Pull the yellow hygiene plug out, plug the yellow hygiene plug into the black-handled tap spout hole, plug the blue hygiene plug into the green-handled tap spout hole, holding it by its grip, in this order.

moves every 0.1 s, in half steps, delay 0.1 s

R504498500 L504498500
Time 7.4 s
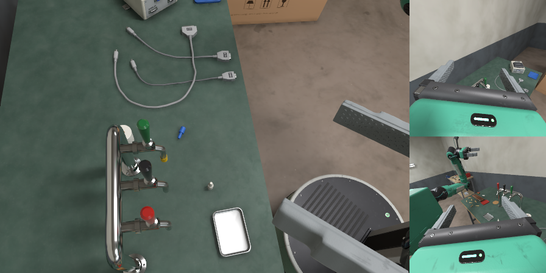C565 R586584389460509409409504540110e667650433 L524555271419516556558525577110e555626196

R504502500 L504500500
R504508501e498510499 L504506500e500510500
R504518501e498520499 L504516500e500520500
R502526501e498528499 L504526501e501528498
R503536499e498536499 L504536501e500538500
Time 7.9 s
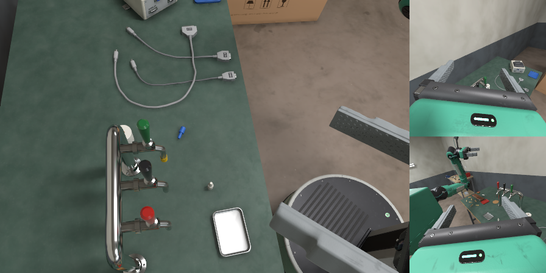C565 R586587389460509409409504540110e667652433 L524558271419516556558525577110e555628196

R504544500e501544498 L504544500e499548502
R504548500e503548499 L504548500e501552503
R504546500e501544498 L504544500e502548501
R504538500e498540499 L504536500e500540500
R504538501e498540499 L504536500e500540500
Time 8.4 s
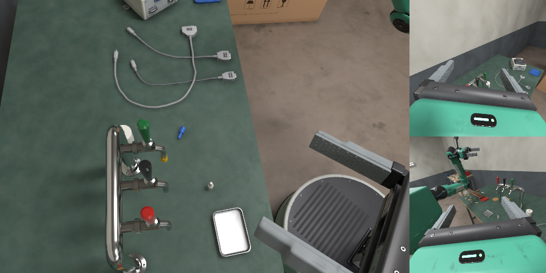C565 R586599389460509409409504540110e668664433 L524571271419516556558524578110e555640197

R504538501e498538499 L504536501e500540500
R502534501e498536499 L504534501e500536500
R504534500e498536499 L504534500e501536498
R504534500e498538499 L504534500e501538498
R504534500e498538499 L504534500e500536500
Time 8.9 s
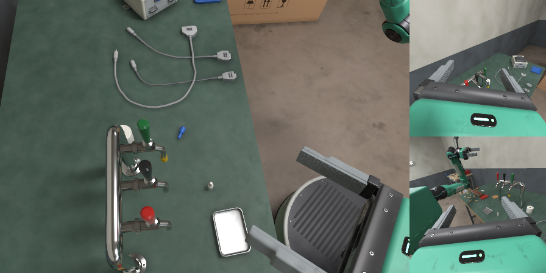C565 R586609389460509409409504540110e668674433 L524580271419516556558525578110e555651197

R503540499e500540500 L504538501e500542500
R502540501e500540500 L502538501e500542500
R504536501e498538499 L503536499e501538498
R504536500e498540499 L504538500e500540500
R504540500e498542499 L504540500e500542500
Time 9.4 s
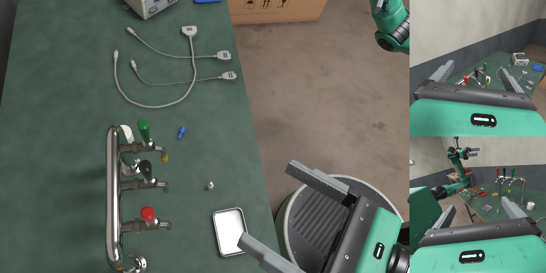C565 R586620389460509409409504540110e668685433 L524592271419516556558525578110e555661197

R502540501e498542499 L504538500e500542500
R502540501e498540499 L504538501e501540498
R504538500e500540500 L504536501e501538498
R504536500e500540500 L504536500e500538500
R504536500e498540499 L504536500e500540500
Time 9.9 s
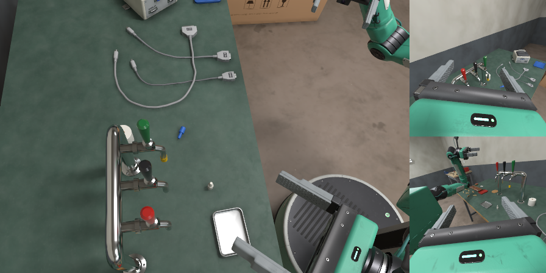C565 R586631389460509409409504540110e668696433 L524603271419516556558525578110e555672197

R502538501e498540499 L503538499e500540500
R502538501e498540499 L502538501e501540498
R504536500e497538501 L504536501e501536498
R504528500e495532502 L504526500e500526496
R504518500e496522500 L504516500e499518497
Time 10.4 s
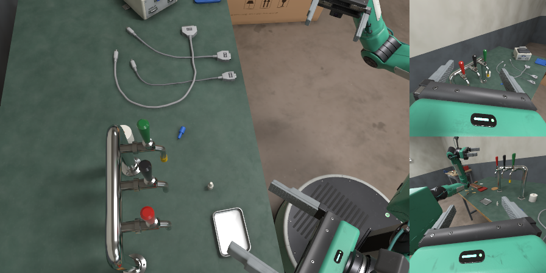C565 R586642389460509409409504540110e668707433 L524613271419516556558525577110e555683197

L504506500e501508498
R503500499 L504500500
hold
hold
L500506506501498498460
R504500501 L495516513501494496460
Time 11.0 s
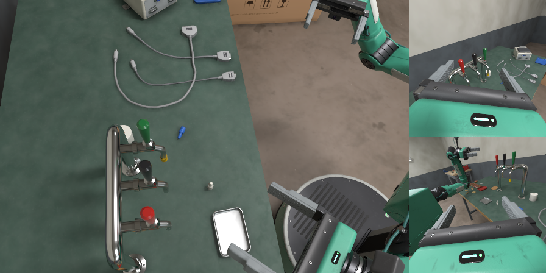C565 R586643389460509409409504540110e667710433 L524615271419516556558525577110e555685196

L488528526501490492460
L482542536502486490460
L476554547503482486470
L470564553504478482500
L470568559504476482500
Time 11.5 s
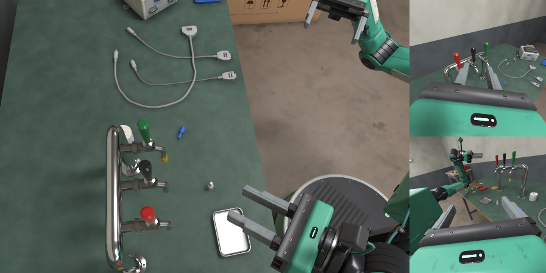C565 R586643389460509409409504540110e667710433 L519624279415522547551519584040e556683195

L470568559504474484500
L470568557504474484500
L471568555506474485500
L471568555506474485500
L470568557506474485500e487358553
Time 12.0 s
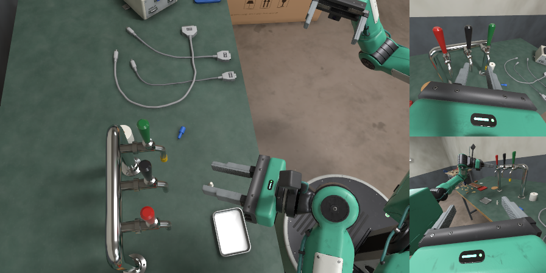C565 R586643389460509409409504540110e667710433 L510644295410534527531508595040e556658194

L470566557505474487500e480368578
L472566558505474487500e473388595
L478556549504478489500
L481546540503482491500
L488532527502486494500
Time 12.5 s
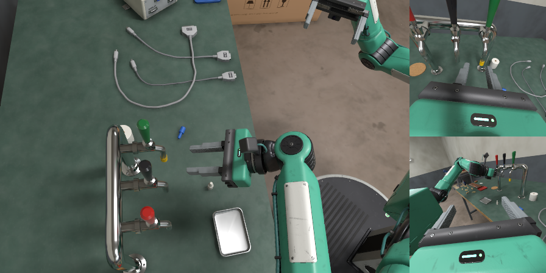C565 R586644389460509409409504540110e667710433 L502660309410543508510502599040e551626213

L496518518501492496500
L499506508
hold
hold
hold
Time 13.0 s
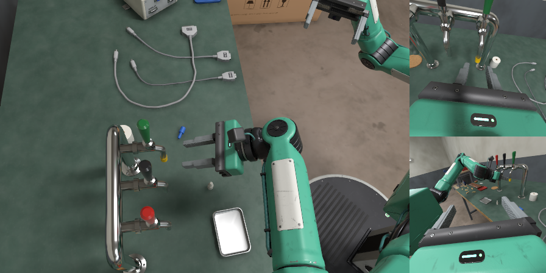C565 R586643389460509409409504540110e667710433 L499667314412547501501500600040e548621223

hold
hold
L504496500
L505494498
hold
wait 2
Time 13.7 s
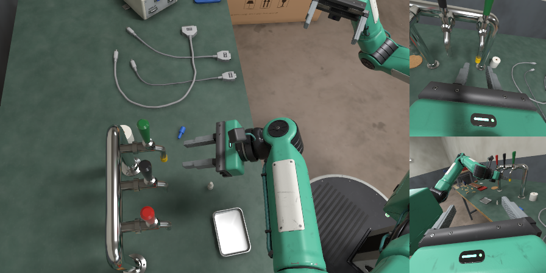C565 R586643389460509409409504540110e667710433 L499666314412547501501500600040e548621222

L496502500
L487508501
L474516501
L465520502
L461522503
L461520503
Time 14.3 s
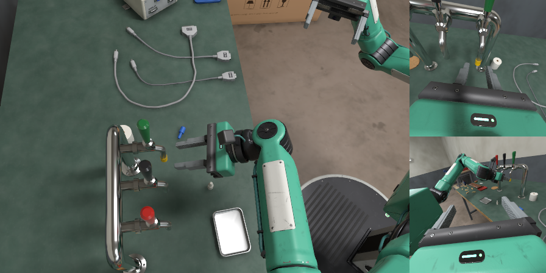C565 R586643389460509409409504540110e667710433 L495669314412547501501500600040e547623223

L468516501
L474512501
L483508500
L491504501
hold
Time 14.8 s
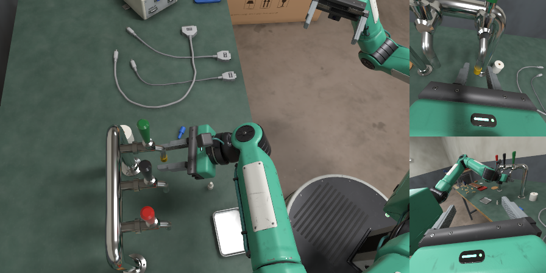C565 R586644389460509409409504540110e667710433 L485675315412547501501500600040e545625225

hold
L503496499500500500460
hold
hold
hold
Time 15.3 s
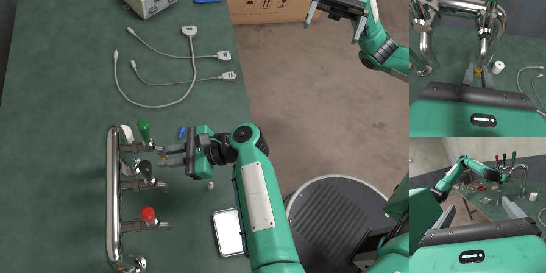C565 R586643389460509409409504540110e667710433 L484675314412547501501500600015e545625225

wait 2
L502502501
L502508501
L502518501
L502526501
L503532499
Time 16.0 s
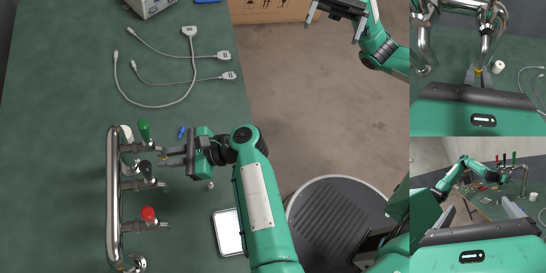C565 R586643389460509409409504540110e667710433 L484677315412547501501500600014e545626225

L504532495
L506524485
L507514470
L510504450
L510496438
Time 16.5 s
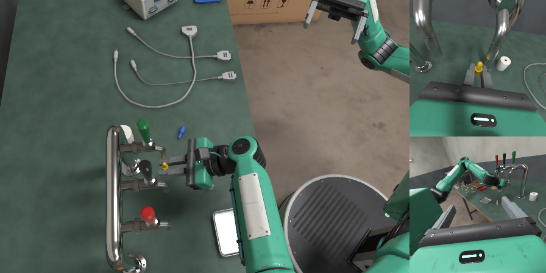C565 R586644389460509409409504540110e667710433 L485684310412547501501500600014e544630222

L511492436
L510490444
L507492458
L505494474
L504496489
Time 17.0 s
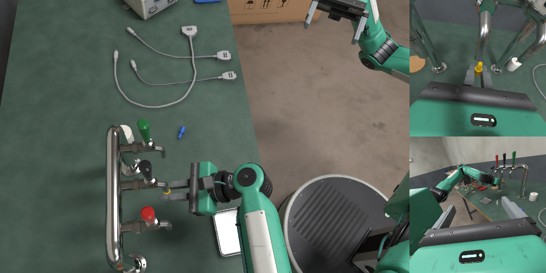C565 R586643389460509409409504540110e667710433 L487683296412547501501500600014e550643205

hold
hold
L503494499
L503492499502500501500
L503490499
L503486499
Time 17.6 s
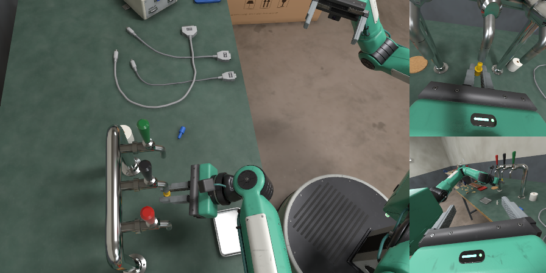C565 R586644389460509409409504540110e667710433 L487682295412547501501500600014e550645203

L503482499
L503478499
L503478499500500500500
L502476501
L503474499
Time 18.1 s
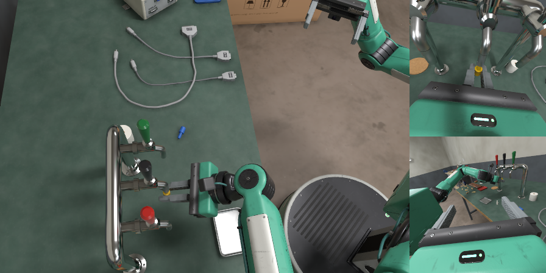C565 R586644389460509409409504540110e667710433 L487679295412547501501500600014e551645202

L503470499501500503500
L503474499500500504500
L503470499
L503476499
L503474499
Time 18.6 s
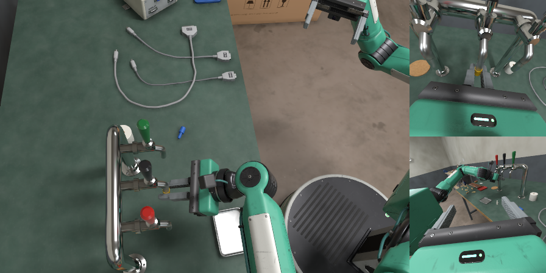C565 R586644389460509409409504540110e667710433 L487675295412548501502500600014e551644202

L502472501
hold
hold
hold
L503480499
L503486499
